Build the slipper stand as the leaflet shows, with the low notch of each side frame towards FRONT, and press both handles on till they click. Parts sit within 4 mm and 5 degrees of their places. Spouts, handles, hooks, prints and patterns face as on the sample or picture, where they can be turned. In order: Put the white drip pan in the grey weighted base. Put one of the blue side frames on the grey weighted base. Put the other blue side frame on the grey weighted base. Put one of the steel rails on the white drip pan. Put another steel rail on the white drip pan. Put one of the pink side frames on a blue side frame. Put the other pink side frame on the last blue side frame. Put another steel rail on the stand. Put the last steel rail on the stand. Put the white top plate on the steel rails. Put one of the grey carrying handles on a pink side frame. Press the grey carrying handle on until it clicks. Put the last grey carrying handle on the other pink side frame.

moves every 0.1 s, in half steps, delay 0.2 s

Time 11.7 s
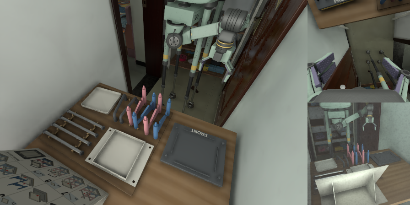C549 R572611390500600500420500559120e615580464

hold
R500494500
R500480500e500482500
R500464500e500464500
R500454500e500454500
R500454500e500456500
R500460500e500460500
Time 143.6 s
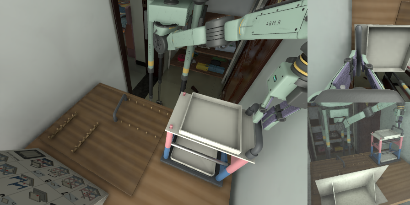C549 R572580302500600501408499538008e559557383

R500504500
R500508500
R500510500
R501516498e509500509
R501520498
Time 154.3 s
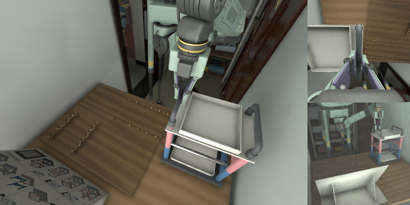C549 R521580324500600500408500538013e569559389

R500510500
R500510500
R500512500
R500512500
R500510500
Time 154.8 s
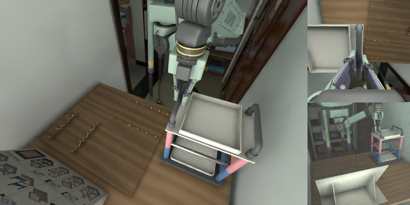C549 R521582324501600500408501538013e570560389

R500508500
R500510500
R500514500
R500518500
R500522500
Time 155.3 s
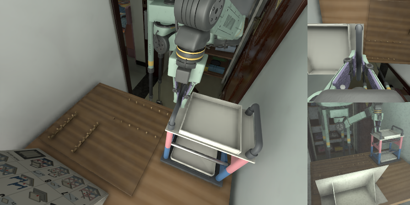C549 R521584324501600499408501538013e570561389

R501524498
hold
hold
R501530498
R501534498
R501538498
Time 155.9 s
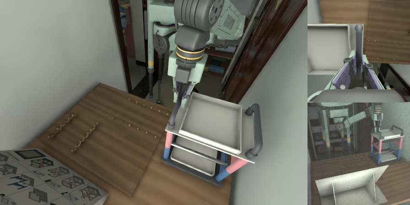C549 R521584324501600499408501538013e571561389

R501538498
R501530498
R501528498
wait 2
R501514498e502500501
R501504498503500499514e499494502
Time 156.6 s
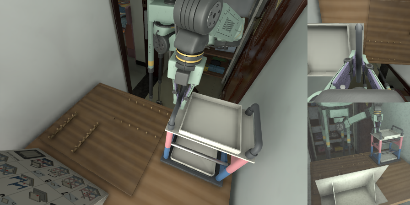C549 R520586324501600499408501538013e571563389

R501502498
hold
hold
hold
hold
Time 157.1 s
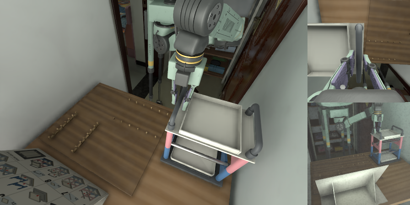C549 R521586324501600500408501538027e571562389

R500498500
R500488500
R499474502
R494460508
R482452518500500500533
R462462539e490474511
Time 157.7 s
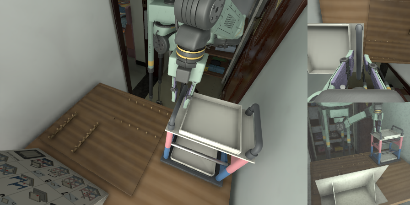C549 R520581325501600500408501538027e569559389

R445480560e499478515
R441496569e503486513
R443504565e503492508
R458508548e502496505
R476508526
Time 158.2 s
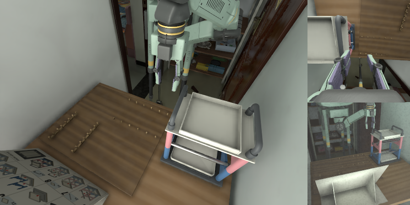C549 R508576338501600499408501538052e568555391

R489498513
R496486503
R500486500
hold
hold
